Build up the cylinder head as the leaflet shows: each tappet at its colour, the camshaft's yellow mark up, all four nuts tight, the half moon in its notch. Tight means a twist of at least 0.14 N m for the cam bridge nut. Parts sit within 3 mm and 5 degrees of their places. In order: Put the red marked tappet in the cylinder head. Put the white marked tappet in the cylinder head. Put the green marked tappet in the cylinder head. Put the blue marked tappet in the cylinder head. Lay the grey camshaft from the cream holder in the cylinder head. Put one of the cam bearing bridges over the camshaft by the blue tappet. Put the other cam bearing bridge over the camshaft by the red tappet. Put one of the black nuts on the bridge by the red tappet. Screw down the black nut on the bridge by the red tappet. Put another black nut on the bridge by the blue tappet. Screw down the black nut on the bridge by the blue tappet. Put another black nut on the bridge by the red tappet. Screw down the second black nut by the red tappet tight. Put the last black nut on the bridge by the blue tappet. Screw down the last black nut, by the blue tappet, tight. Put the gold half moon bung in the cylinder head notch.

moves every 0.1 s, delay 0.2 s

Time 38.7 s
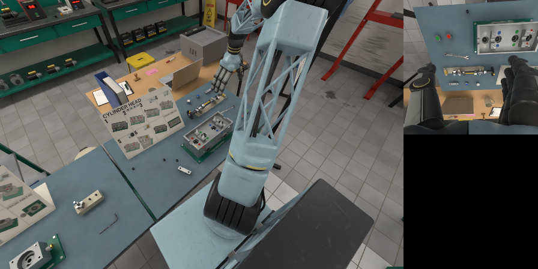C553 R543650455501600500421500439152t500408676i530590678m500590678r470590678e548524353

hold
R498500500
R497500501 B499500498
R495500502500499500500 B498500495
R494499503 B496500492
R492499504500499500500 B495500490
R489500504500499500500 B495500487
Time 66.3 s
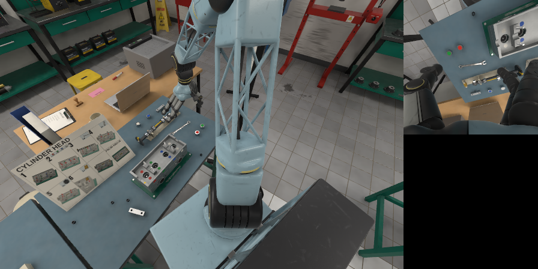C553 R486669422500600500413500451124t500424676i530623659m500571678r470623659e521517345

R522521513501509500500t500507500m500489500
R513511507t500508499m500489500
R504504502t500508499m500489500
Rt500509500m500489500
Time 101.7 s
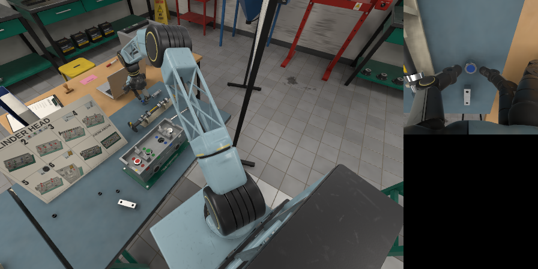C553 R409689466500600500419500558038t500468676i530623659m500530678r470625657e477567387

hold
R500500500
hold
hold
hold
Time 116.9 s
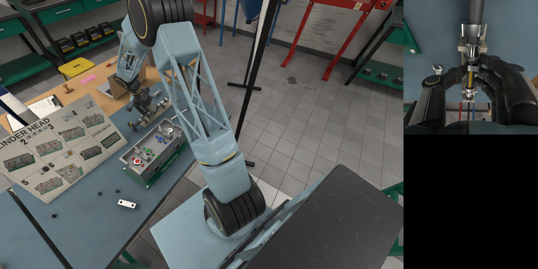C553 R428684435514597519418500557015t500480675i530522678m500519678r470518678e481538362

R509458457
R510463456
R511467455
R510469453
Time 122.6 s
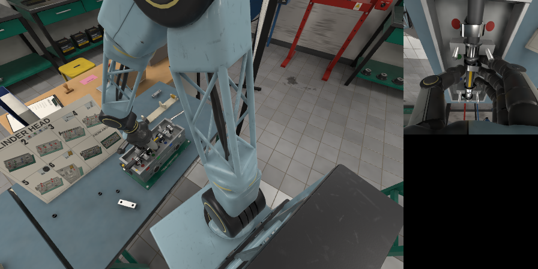C553 R442667364511597520417497556028t500473676i530528678m500525678r470524678e500509315

Ri500502500
Ri500499500
hold
R500498500
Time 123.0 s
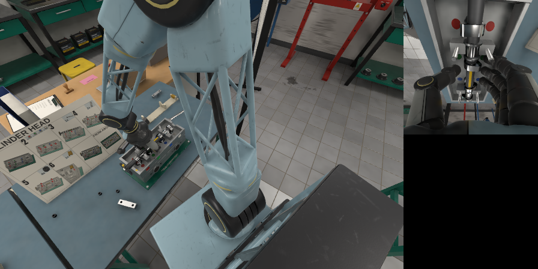C553 R443667364511597520417497556046t500464676i530535678m500534678r470534678e500509315

R500492500
R499483500
R500472500
R500465500
R500468501
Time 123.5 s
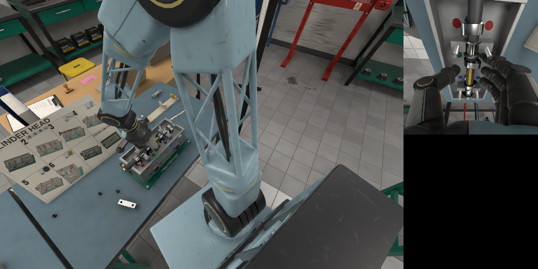C553 R442662363511597520417497556047t500464676i530534678m500534678r470534678e504507310

R499477501500500500500
R500489500
R500496500
hold
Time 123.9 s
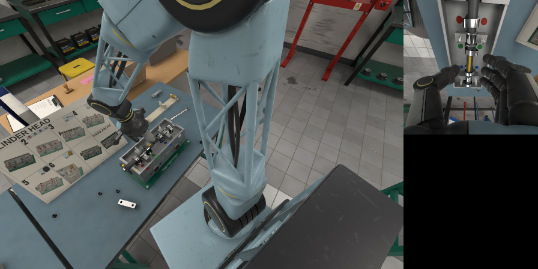C553 R442651364510597521417497556047t500464676i530534678m500534678r470534678e509506304

hold
hold
hold
Rt500496502i500506501m500504501r500506502
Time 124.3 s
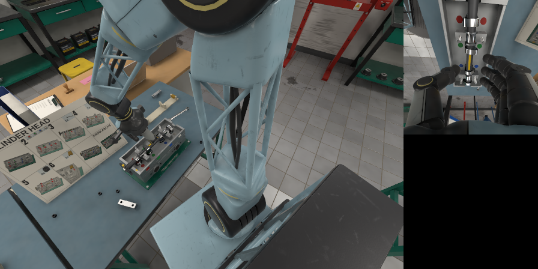C553 R442650364511597521417497556047t500464676i530534678m500534678r470534678e509505303

Rt500482505i500524503m500518504r500528504
Rt500466505i500558497m500534503r500563496
Rt500454500i500571485m500546499r500574482
Rt500462496i500555481m500536496r500557477
Ri500528486m500523495r500530482
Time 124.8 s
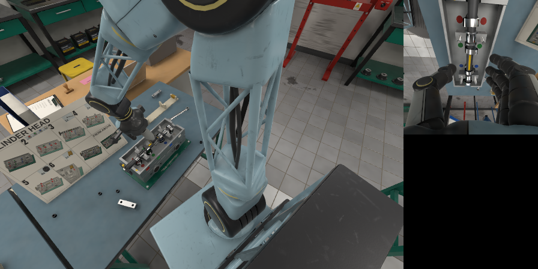C553 R442650364511597521417497556095t500442681i530575681m500559683r470579681e509505303

Rt500487496i500513491m500510497r500514490
Rt500491497i500509493
Rt500496499i500509493m500499500
R500492502500497500500t500502499m500495500
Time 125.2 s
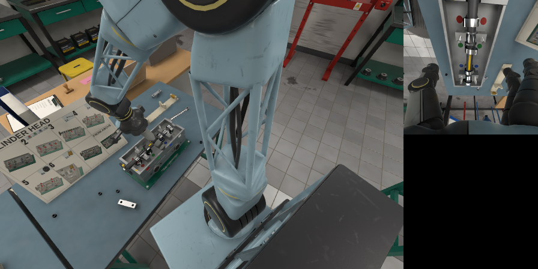C553 R442650364511597521417497556152t500411677i530617663m500590678r470623658e509505303

R500480506499494500500t500507500m500492500
R498480520498489501500t500509500m500491500
R495492540498484501500t500510500m500490500
R492506554497481501500t500510500m500490500
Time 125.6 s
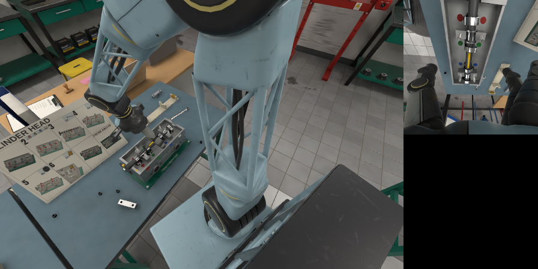C553 R442646365510597521415497553149t500412676i530625657m500584678r470625657e511505301

R493514557497481501500t500508500m500490500
R493516556498481501500t500506499m500490500
R493518556498480501500t500506499m500489500
R493518556498480501500t500507499m500490500
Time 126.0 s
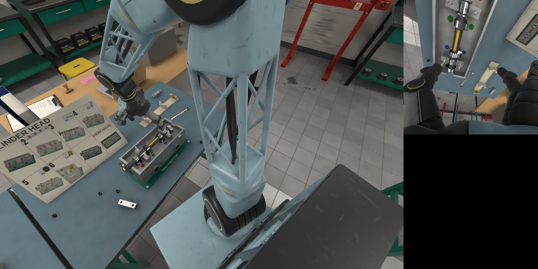C553 R440647384504598518405498530125t500423677i530625656m500572678r470625657e507507312

R493518555498481501500t500508500m500496500
R492518555498481500500t500508500m500497500e497522554
R492518555498480500500t500504500m500499500
R493518556498480500500t500503501i500497503m500487500r500497502
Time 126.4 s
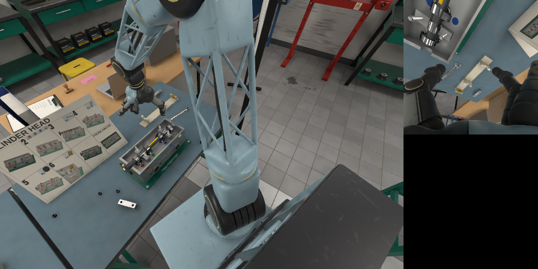C553 R437654407499599514400498502106t500431676i530625656m500560678r470625657e503514333

R493518556498481500500t500499500i500499500m500499500r500500499
R492518555498481500500t500502500r500501499
R492518556499481500500m500502500
R492518555499481499500t500505500i500503497m500502500
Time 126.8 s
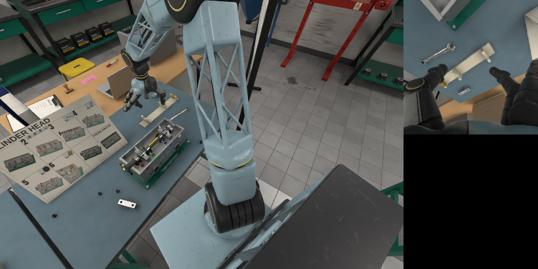C553 R434663433496600508405499470097t500435676i530623659m500555678r470623658e503529361

R491518555499480499500i500503497
R491519556499480499500t500503500i500503497
R492518556499481499500
R492518555499481498500i500503497
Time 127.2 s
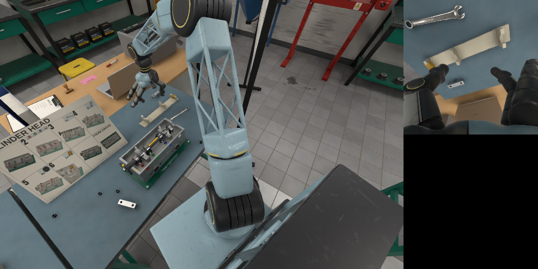C553 R431670453497600504415499447096t500438676i530619662m500557678r470625657e502542376

R492518555500481498500i500503497e481553532
R493516549500484499500e477548524
R493513540501489499500
R495508525501494499500
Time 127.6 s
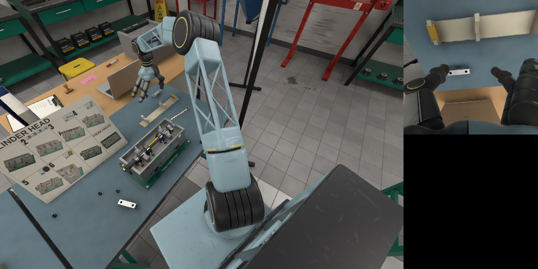C553 R428677476499600500434499425096t500439676i530616664m500558678r470625657e497564392

R497504511i500506495
hold
hold
R500499499501500500500i500505496
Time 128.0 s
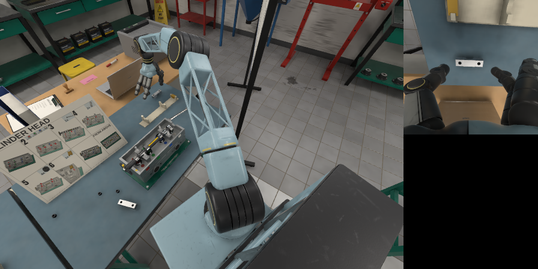C553 R427681488500600499442499418096t500439676i530617664m500558678r470625657e491578398

Ri500505496
Ri500505496
Ri500504496
hold
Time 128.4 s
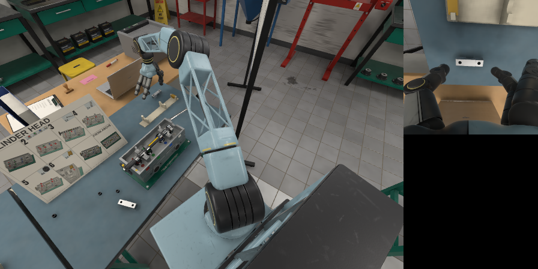C553 R426681487500600500442500418096t500439676i530621660m500558678r470625657e491577397

R501504500
R501512501
R501520501500499500500
R501523501
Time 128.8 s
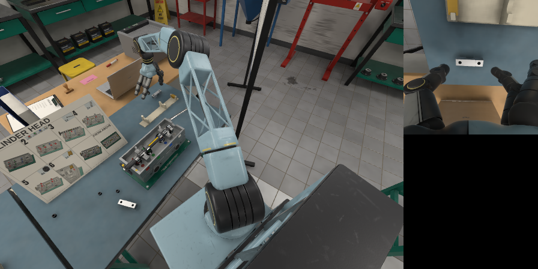C553 R427682488500600500442500418096t500439676i530624657m500558678r470625657e491578398

R501520500
R500515500
R499509500
hold
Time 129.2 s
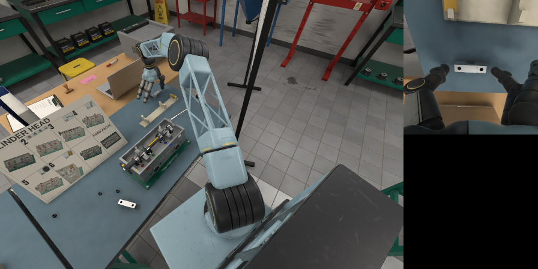C553 R427690488500600500443500418096t500439676i530624657m500558678r470625657e491581399

hold
hold
hold
Rt500502500m500498500
Rt500505500m500496500
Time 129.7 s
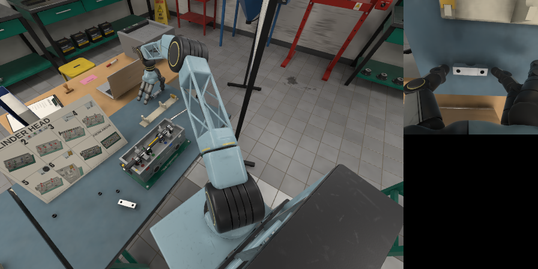C553 R427693488500600500443500418095t500439676i530624657m500558678r470625657e491582399

Rm500496500
Rm500496500
Rt500502500m500495500
Rt500502500m500495500
Rt500502500m500495500
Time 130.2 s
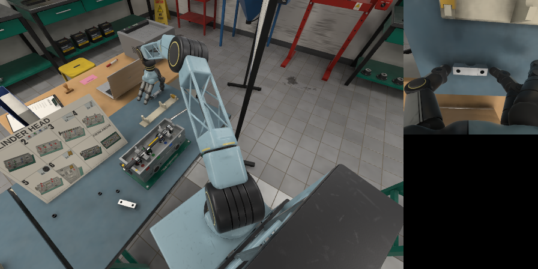C553 R427693488500600500443500418086t500443676i530624657m500553678r470625657e491582399

Rt500504500m500495499
Rt500504500m500495497
Rt500504500m500495495
Rt500500499m500497497
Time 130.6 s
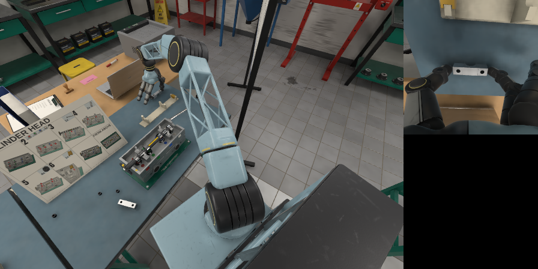C553 R427693488500600500443500418078t500446676i530624657m500547678r470625657e491582399

Rt500504500i500498502m500493501r500498502
Rt500509499i500494505m500487501r500493506
Rt500513499i500493506m500482499r500493506
R501497498i500492506r500492506
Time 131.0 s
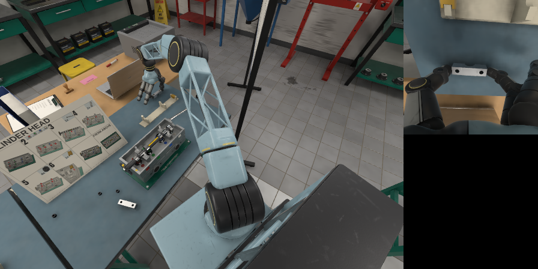C553 R427693488500600500443500418074t500447676i530622659m500544676r470622659e491582399

R502489493500501500500t500513499i500492506m500483496r500492506
R505480486500504500500i500492506r500492506
R508475473500510500500i500492505r500492505
R511476463500516500500i500492505r500492505
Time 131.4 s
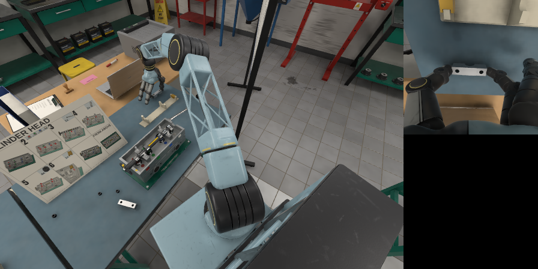C553 R427690486500600500442500419073t500448676i530614665m500543676r470614666e491580399

R512478458499519500500i500492505r500492505
R513480457499519500500i500492505r500492505
R514482457499519500500i500492504r500493504
R513482456499519500500
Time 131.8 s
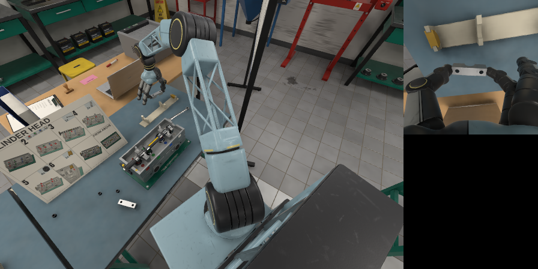C553 R432680469500600501423500436073t500448676i530603673m500544676r470603673e497557387

R513482457498519500500i500496502
R513482458498519499500i500497501r500498501
R512482457499519499500
R512481457499519500500
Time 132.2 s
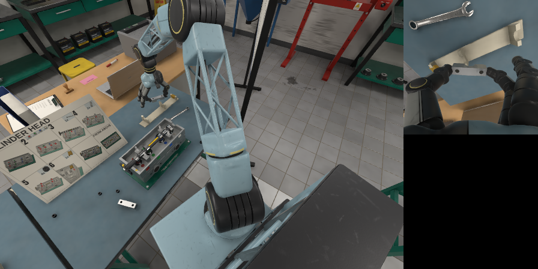C553 R438672451499600501408500460072t500448676i530596676m500544676r470598675e500540373

R512482457499519500500
R514482458499519500500
R513482457499519499500
R512482457498519499500
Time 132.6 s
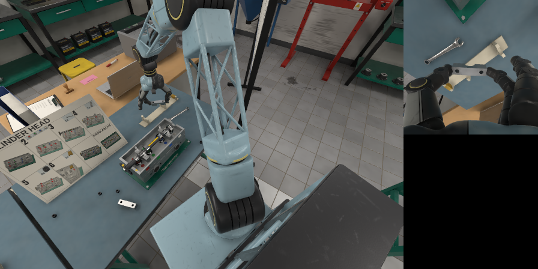C553 R442666435499600501401499484072t500448676i530595676m500544676r470598676e501530362

R512482458498518500500
R513482458499518500500
R513481457499519500500
R512482457499519499500
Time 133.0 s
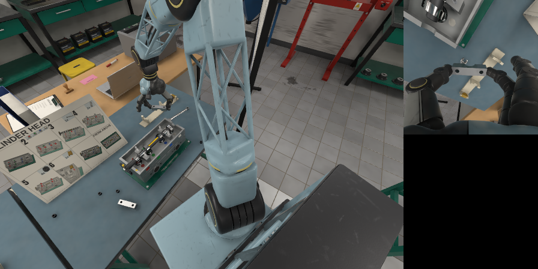C553 R448657415499600501401499514072t500448676i530595676m500544676r470597676e504517341

R513483458499519499500
R513483458499519499500
R513485456499519500500
R512492459498517500500
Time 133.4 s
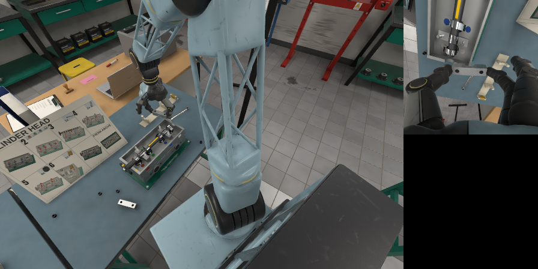C553 R453650397500600501409499541072t500448676i530595676m500544676r470597676e509509323

R509505470498512500500
R505515483499506499500
R502513494
R500505498
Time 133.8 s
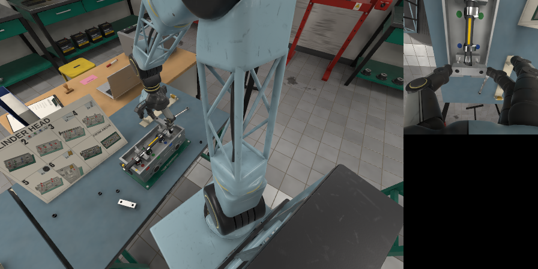C553 R457651384500600500418499557072t500448676i530595676m500544676r470597676e511507313

R500500500
hold
hold
hold
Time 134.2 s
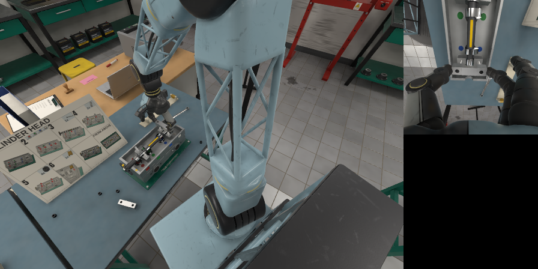C553 R457652384500600500418500557072t500448676i530595676m500544676r470597676e511507314

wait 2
R500502501
R501504501499500499500
R501506501
R500505501
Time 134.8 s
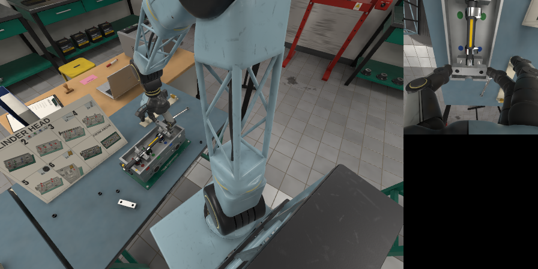C553 R457653384500600500418501557072t500448676i530595676m500544676r470597676e510507315

R500505500
R500505500
R500506500
R500505500
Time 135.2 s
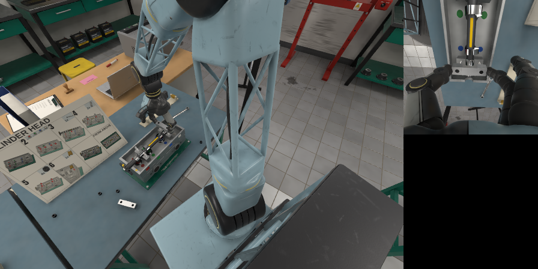C553 R457655384501600499418501557072t500448676i530595676m500544676r470597676e510508317

R500505500
R500505500
R500506500
R500505500
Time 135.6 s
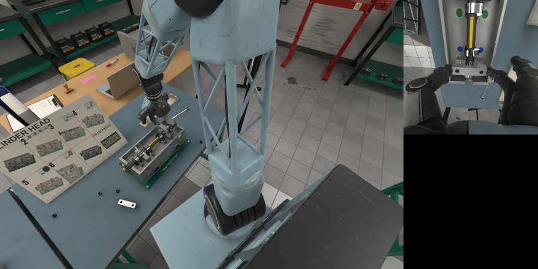C553 R457658384501600499418501557072t500448676i530595676m500544676r470597676e509508319

R500505500
R500505500
R500506500
R500506500
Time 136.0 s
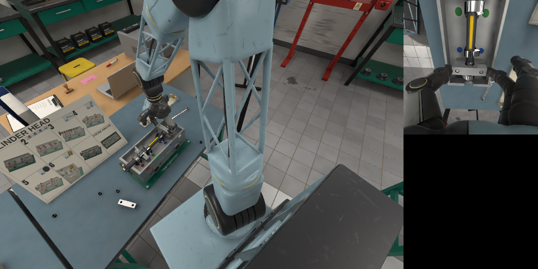C553 R457660384501600499418501557072t500448676i530595676m500544676r470597676e508509320

R500505500
R500504500
hold
R500501500
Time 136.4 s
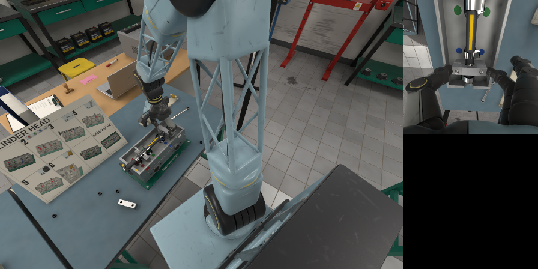C553 R457662384501600499418501557072t500448676i530595676m500544676r470597676e507509322

hold
hold
Rt500509499m500488498
Rt500503500m500497500
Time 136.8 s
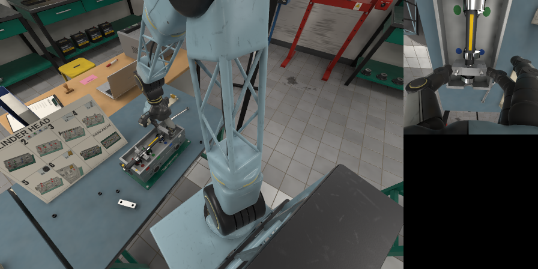C553 R457663384501600499418501557076t500447676i530595676m500545677r470597676e507510322

Rt500499500m500500501
Rm500500502
Rt500499500m500500502
Rt500499500m500500501
Rt500496500m500503500
Rt500492500i500511494m500510500r500510494
Rt500490500i500520489m500513500r500516490
Rt500494500i500520488m500509500r500516490
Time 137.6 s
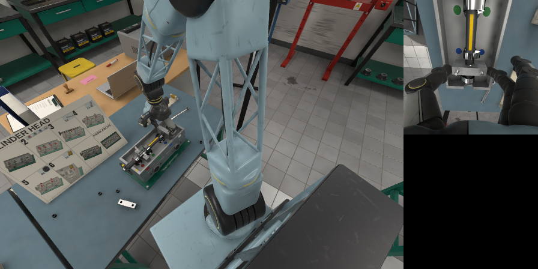C553 R457663384501600499418501557078t500446676i530595676m500547678r470597676e507510322

R500497500t500498500i500514491r500516489
R499488497t500502500i500511492r500512491
R497478492t500502500i500508494r500508493
R491474477501498499500i500505496r500504496
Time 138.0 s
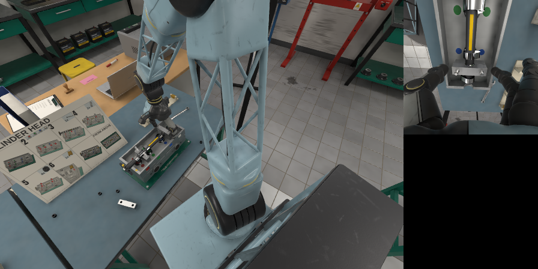C553 R457662384501600499418501557098t500437676i530616664m500558678r470616664e507509322

R485476464502496498500t500501500
R482481455503495498500i500501499r500502499
R481485452503495498500
R481488452503494498500
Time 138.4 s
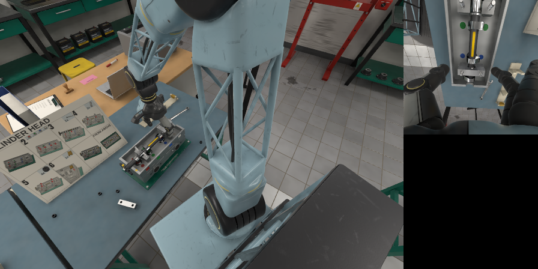C553 R452652374502600502416501554096t500439676i530624658m500558678r470624657e511506307

R480491451503494498500
R480494451502495498500i500502498
R480498450502495498500
R480504451502494499500
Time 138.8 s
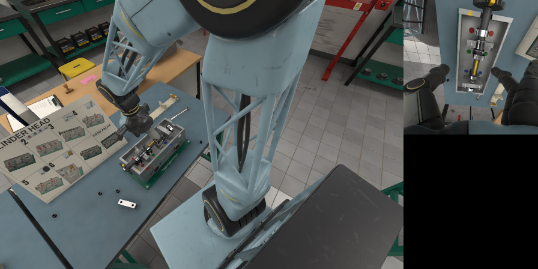C553 R444647354505600508412500548096t500439676i530623659m500558678r470625657e514504296

R480509452503494499500
R481513452503495499500
R480516453502495499500
R481519454502494499500
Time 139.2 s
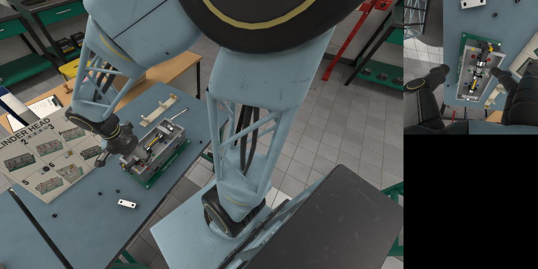C553 R435649333506599513409500540096t500439676i530623659m500558678r470625657e512504294

R482522456503494499500
R484529460503495499500
R486536466503495499500
R491544477502494499500
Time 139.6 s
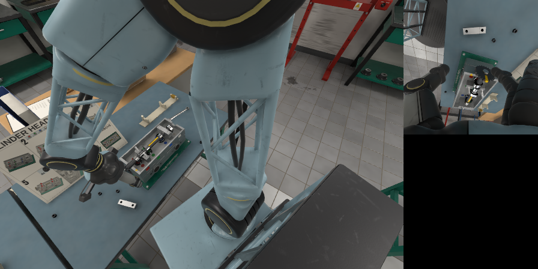C553 R427657314507598518406500533096t500439676i530623659m500558678r470625657e500506299

R495547487502494500500
R499541495502496500500e458516515
R500530498
R501515500500499501500
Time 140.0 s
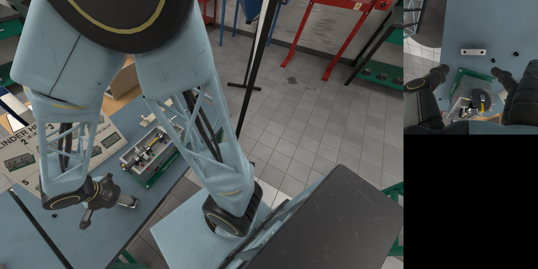C553 R423673306507597522404501527096t500439676i530623659m500558678r470625657e484511305

R501505501
hold
hold
hold
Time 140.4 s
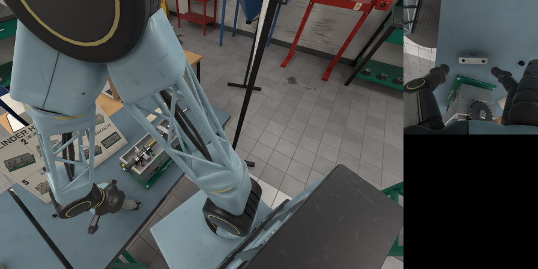C553 R423682305506597523403500525096t500439676i530623659m500558678r470625657e476515308

hold
R497506500
R495513501
R494519501500499500500
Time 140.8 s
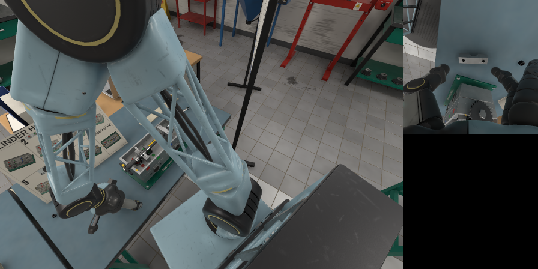C553 R423682305506597523403500525096t500439676i530623659m500558678r470625657e475515308

R496520501
R498517500
R499512500
hold
